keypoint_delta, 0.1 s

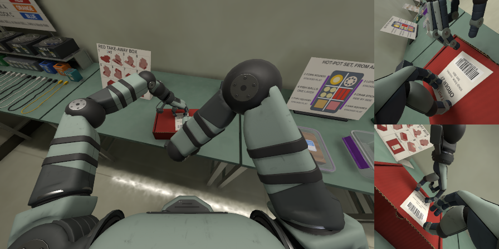R -3 494 344, 0 92 39, 0 -39 92, 23, tips 12 21 105, 20 57 105, 5 57 105, -8 34 55. L -38 523 445, -3 100 0, -99 -3 -16, 36, tips 12 -16 104, 20 -65 106, 5 -64 105, -9 -33 55. Base. Head 0 54. Camera 1433, 0 81 59, 100 0 0

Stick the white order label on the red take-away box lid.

R543487493498503484494504494t500499499i500500500m500500500r500500500 L501505500492500498501502500t501500500i500501500m500495502r500500501 B500500500
